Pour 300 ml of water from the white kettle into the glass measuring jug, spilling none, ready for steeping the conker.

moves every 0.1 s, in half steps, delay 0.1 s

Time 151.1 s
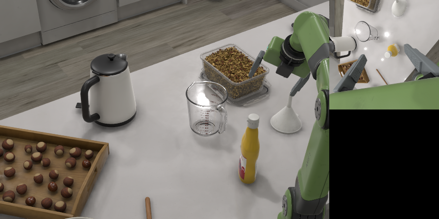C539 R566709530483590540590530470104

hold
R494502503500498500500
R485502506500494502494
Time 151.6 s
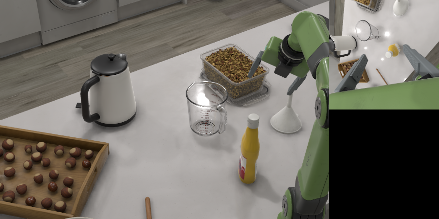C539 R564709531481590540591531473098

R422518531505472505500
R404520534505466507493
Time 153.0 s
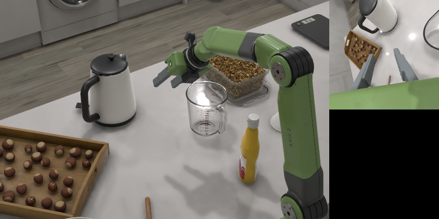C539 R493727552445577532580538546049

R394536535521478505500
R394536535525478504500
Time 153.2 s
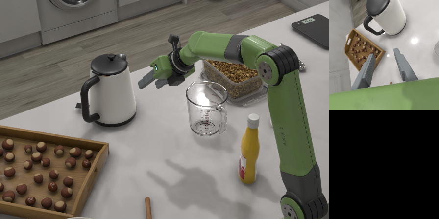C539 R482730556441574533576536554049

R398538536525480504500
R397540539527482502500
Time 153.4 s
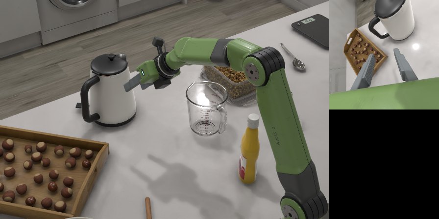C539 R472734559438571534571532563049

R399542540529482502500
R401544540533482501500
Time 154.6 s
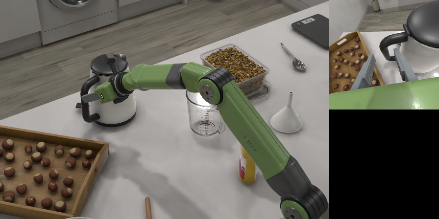C539 R441749572431558544557506582049

R476524516500502500500
R469528523500502500500
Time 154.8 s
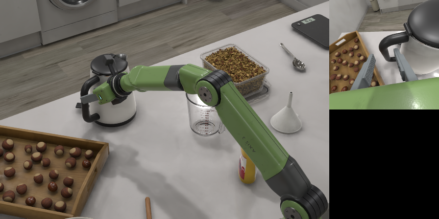C539 R439751573431558545558506581049

R467528521
R471524519500502500500
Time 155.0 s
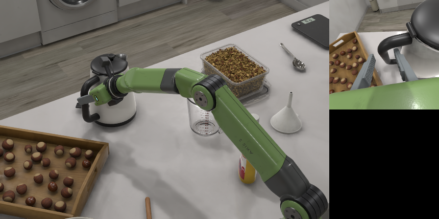C539 R436754575432558545558506581049

R478516514
R485510510
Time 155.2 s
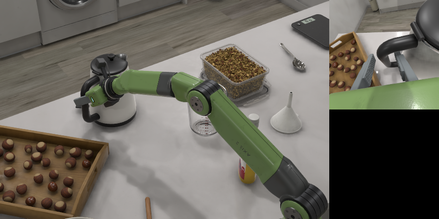C539 R433756577432558545559506581049

R493504505
hold
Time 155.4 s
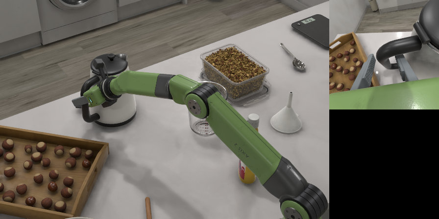C539 R432757578432558546559506581049

R500500500
R500500500502500500460
R500500500502500500460
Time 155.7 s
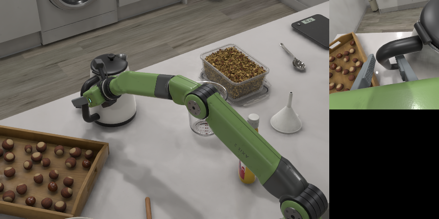C539 R432757578432558546559506581049

R500500498500500500460
R500500500500500500460
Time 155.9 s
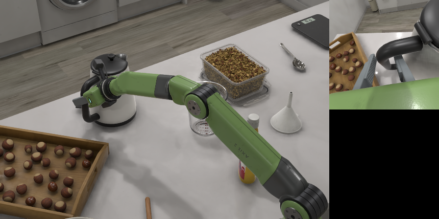C539 R432758578432557546559505581037

R500500500500500500469
hold
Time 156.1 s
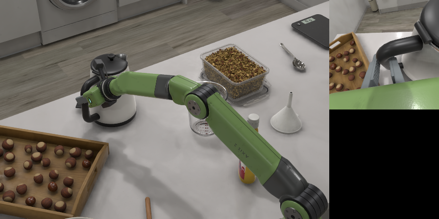C539 R432758578432558546559505581022

hold
hold
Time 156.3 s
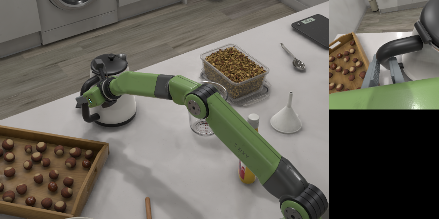C539 R432758578432558546559506581022

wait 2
R500492500
R500484500
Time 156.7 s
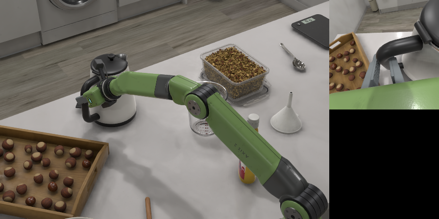C539 R432758578432557546559506581022

R500468500
R502452500
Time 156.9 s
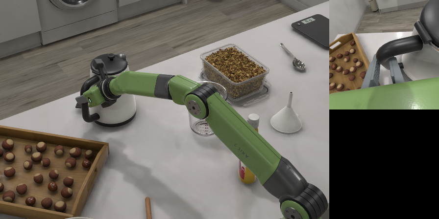C539 R432757578432558545559507580022

R503448504
R505456507
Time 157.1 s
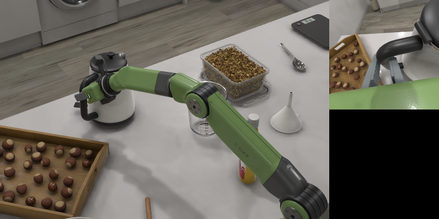C539 R431753577431558543559510580022

R507470503
hold
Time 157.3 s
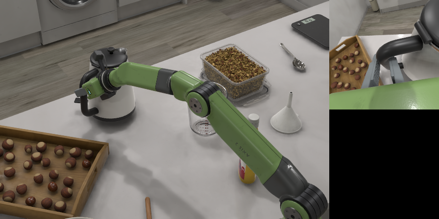C539 R432750578431558544559509580022

hold
hold
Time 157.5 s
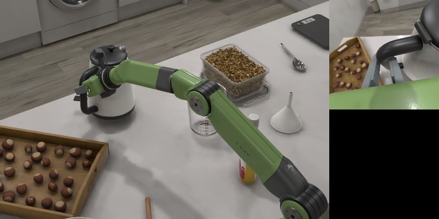C539 R432749578431558544559509580022

R502494502509500494500
R502494502511500494500
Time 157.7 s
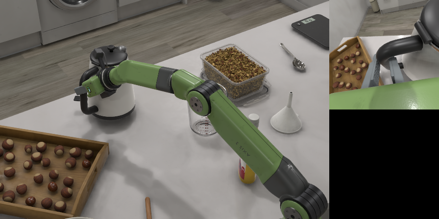C539 R432749578431558544559509580022

R504494499513500492500
hold
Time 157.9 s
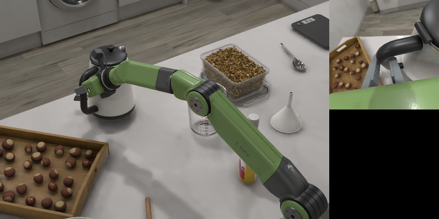C539 R432749578432558545559508580022

R504492501
R504494501510500496500
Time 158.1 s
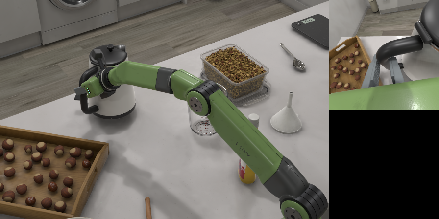C539 R432749578432558545559506580022

hold
R504494501509500494500
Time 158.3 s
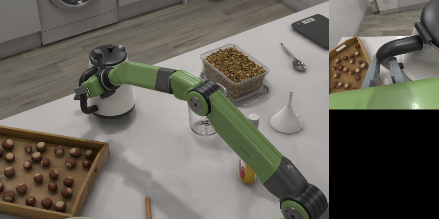C539 R431749578432557546559506580022

hold
hold
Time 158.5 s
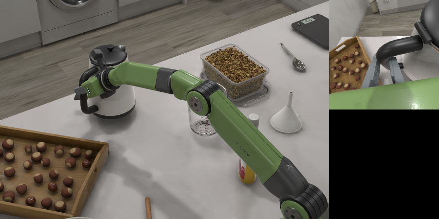C539 R431749578432557546559506580022

R504496501509500494500
hold
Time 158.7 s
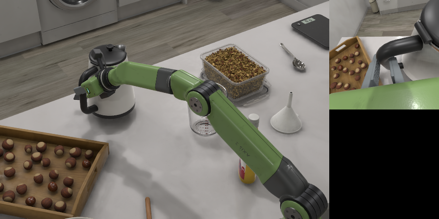C539 R431749578432557546559506581022

hold
hold
